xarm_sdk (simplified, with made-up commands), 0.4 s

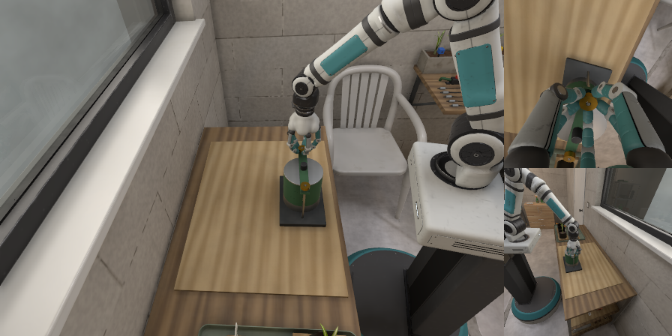R 499 -112 198, 0 0 -100, -89 45 0, 26, tips 0 -20 147, 22 -7 147, 13 17 147, -13 17 147, -20 -7 147. Base. Camera 411 694 903, 23 -67 -70, -96 -27 -6
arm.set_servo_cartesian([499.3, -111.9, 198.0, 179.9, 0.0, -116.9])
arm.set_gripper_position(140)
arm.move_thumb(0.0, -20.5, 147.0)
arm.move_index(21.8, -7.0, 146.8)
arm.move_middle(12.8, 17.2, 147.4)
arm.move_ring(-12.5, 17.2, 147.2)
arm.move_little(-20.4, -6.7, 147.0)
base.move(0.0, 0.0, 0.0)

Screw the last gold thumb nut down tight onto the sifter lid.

arm.set_servo_cartesian([499.2, -111.9, 198.0, 180.0, 0.0, -116.9])
arm.set_gripper_position(41)
arm.move_thumb(0.0, -5.6, 139.2)
arm.move_index(2.3, -0.3, 135.6)
arm.move_middle(-0.4, -0.7, 134.8)
arm.move_ring(0.1, -0.3, 135.2)
arm.move_little(-0.4, -0.3, 135.4)
base.move(0.0, -0.2, 0.0)
